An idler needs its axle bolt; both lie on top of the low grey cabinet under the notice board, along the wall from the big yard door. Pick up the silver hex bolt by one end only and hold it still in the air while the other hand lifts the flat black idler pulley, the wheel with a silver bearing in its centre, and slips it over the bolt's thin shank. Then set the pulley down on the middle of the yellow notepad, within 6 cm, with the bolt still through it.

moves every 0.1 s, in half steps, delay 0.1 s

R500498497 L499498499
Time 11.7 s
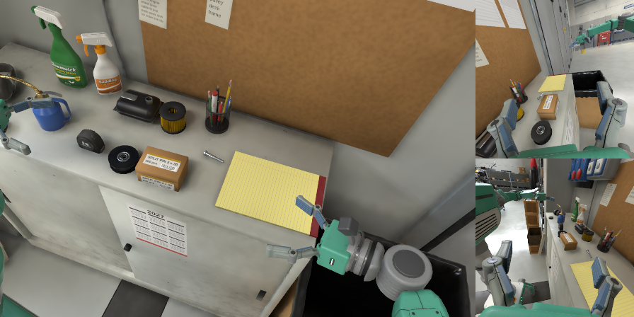C552 R537642324416521549553515584116e575623213 L409644378600508495495501400116e281652341

B504497503
B513489512
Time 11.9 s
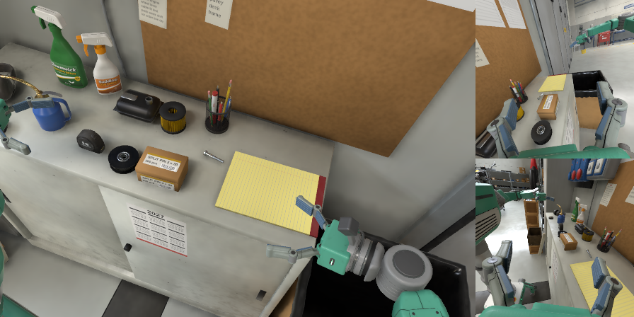C552 R537642324416521549553515584116e575623213 L409644378600508495495501400116e281652341

B525480524
B536472533
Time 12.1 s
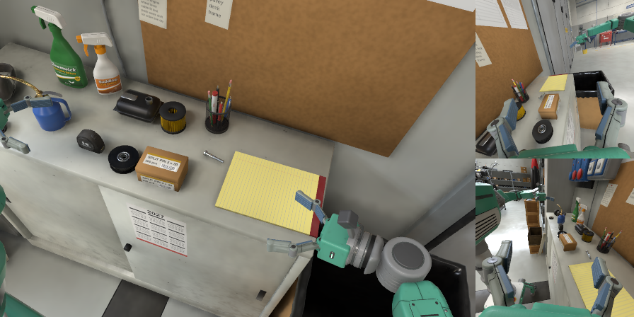C552 R537641329415522547551514585116e578623217 L408644379600508498498501400116e282652340

R517504499 B542467538
B543465540
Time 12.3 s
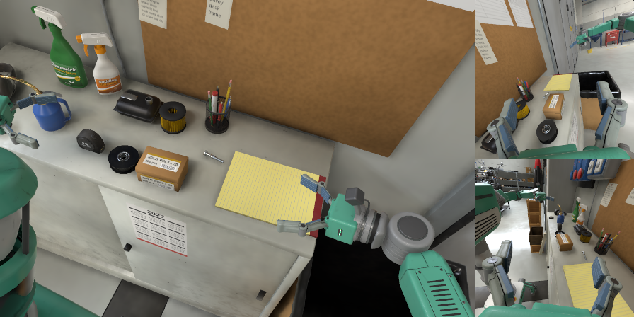C552 R544642340412522543546515587116e588624228 L412644383600508503503501400116e287652338

L504494493 B540469537
B532476529
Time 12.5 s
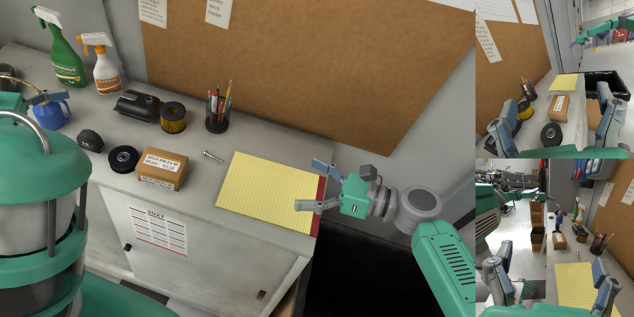C552 R552642352410521537541515590116e601624242 L418644387599509509509501400116e294651335

B520486518
hold
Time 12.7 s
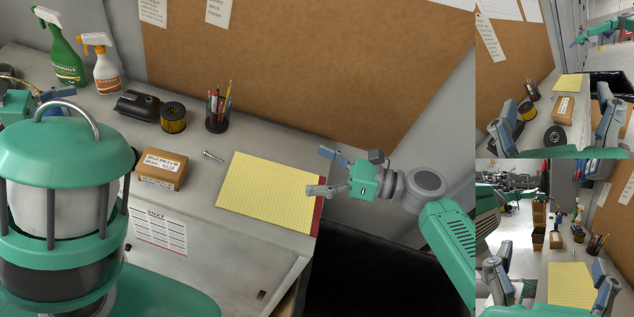C552 R558643361408520533537515592116e612623258 L423644391599509513513501401116e300652331

hold
hold
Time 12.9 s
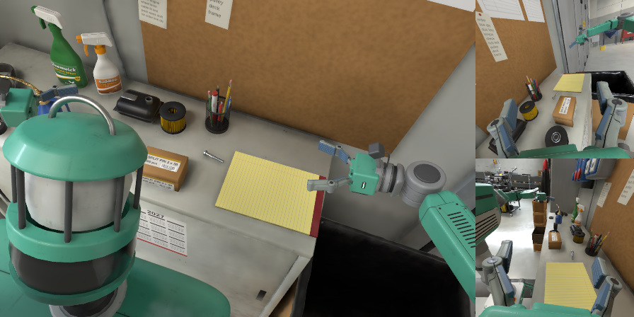C552 R555642361408521533536515592116e612623259 L420644390599509513513501401116e300653330

hold
L507498501
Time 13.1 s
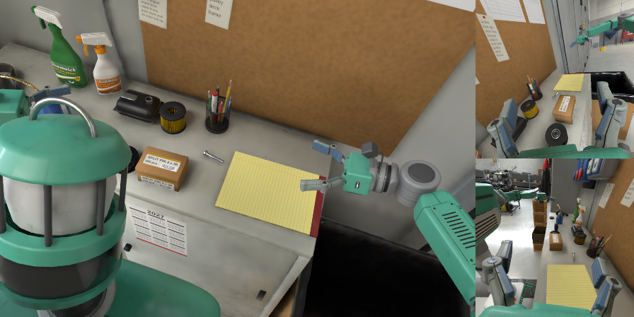C552 R552641360408522533537514592116e611623259 L418644390599508513513501401116e299653330

hold
hold
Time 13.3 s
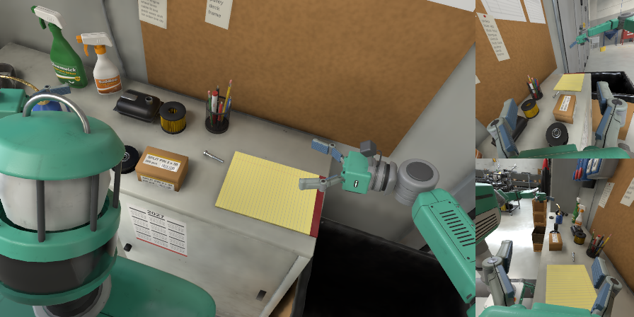C552 R553642361408522533537515592116e611623258 L418644391599508513513501401116e299652331

hold
hold
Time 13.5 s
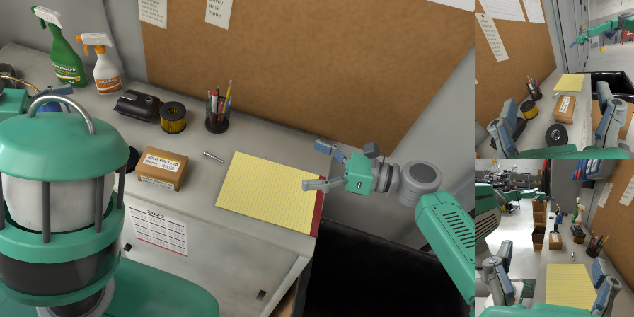C552 R555642360408521533537515592116e612623258 L420644390599509513513501401116e300652331

hold
R490502505498500496460 L500492503500498497479 B500500500
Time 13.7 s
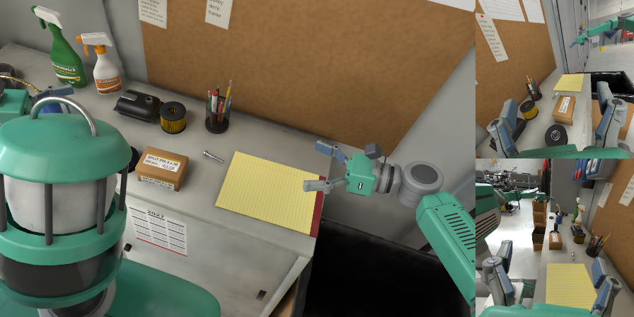C552 R555642360408521533537515592116e612623258 L420644390599509513513501401116e300652331

R484508512497500492460 L506484505501496493500
R471516525495500485460 L515472514504492487500
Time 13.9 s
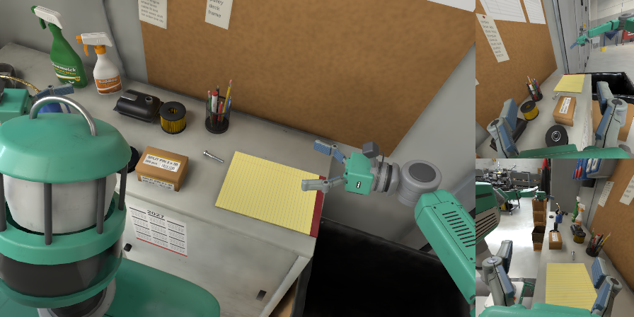C552 R554643361409523533537515592116e612623259 L420643391599507514514501401116e300652331

R461526537493500478500 L524464524504486484500
R448534548490500472460 L529468540501476484500
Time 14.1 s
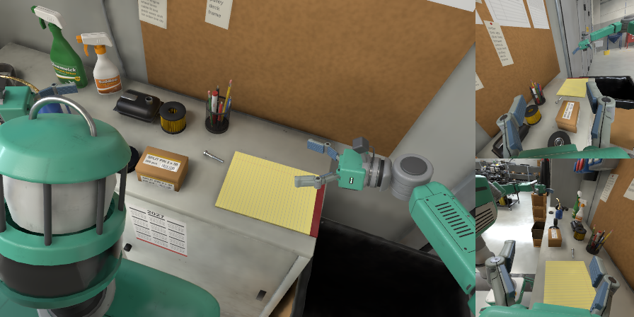C552 R551645365410530532538514592101e611619262 L422640393598502518518501402095e301651333

R443540553489502468460 L530482547498470490500
R444538552490502466469 L526504543494472500500
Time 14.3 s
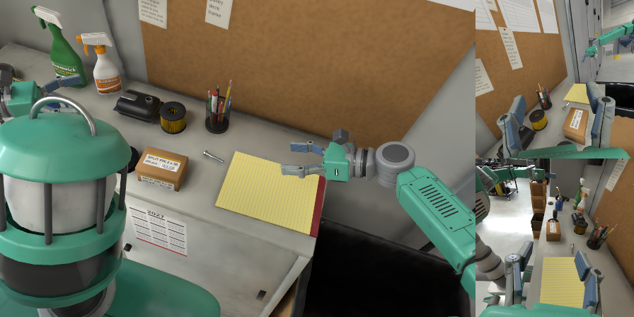C552 R545649370414540531539514591067e607612269 L426637398596497527527500404095e302647336

R448534548490502469500 L520520537492476509500
R448534548490500469500 L517532529491478516500
